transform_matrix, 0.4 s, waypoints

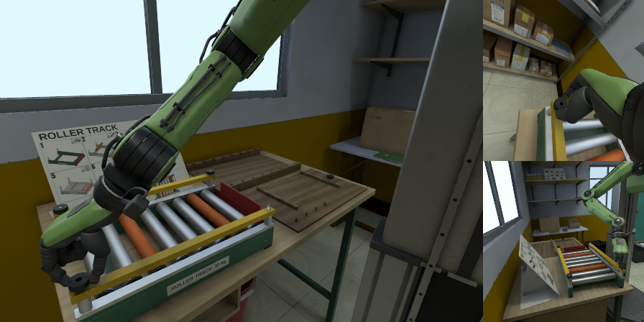R 297 -472 131, 3 -3 -100, 76 -65 4, 12, tips 15 29 124, 15 67 125, 7 45 63, -10 43 56. Base. Camera 395 -94 445, -75 -56 -34, -61 79 4
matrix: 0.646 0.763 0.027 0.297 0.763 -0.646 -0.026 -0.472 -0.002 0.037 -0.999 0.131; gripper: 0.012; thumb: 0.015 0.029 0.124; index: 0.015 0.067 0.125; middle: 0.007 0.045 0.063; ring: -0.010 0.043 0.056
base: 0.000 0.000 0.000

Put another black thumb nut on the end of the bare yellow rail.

matrix: 0.646 0.763 0.028 0.297 0.763 -0.645 -0.027 -0.472 -0.002 0.039 -0.999 0.130; gripper: 0.020; thumb: 0.015 0.023 0.124; index: 0.015 0.073 0.125; middle: 0.007 0.045 0.064; ring: -0.010 0.042 0.058
